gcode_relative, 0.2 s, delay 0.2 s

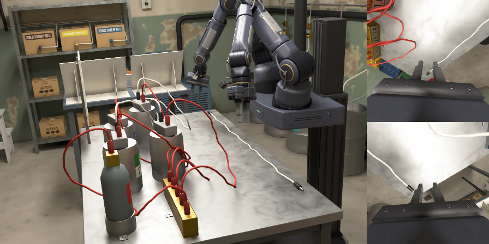R 408 -301 927, 16 -29 -94, 94 -26 24, 25. L 312 326 982, 5 37 -93, -80 -54 -26, 25. Base. Camera 655 1707 1447, -8 -95 -31, -99 11 -7

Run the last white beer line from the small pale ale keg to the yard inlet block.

T1 G91 G1 X-26.4 Y1.6 Z-2.8 A-4.5 B2.3 C3.0 S25.4
T2 G91 G1 X-25.9 Y38.0 Z-14.5 A3.5 B4.1 C-3.4 S25.3
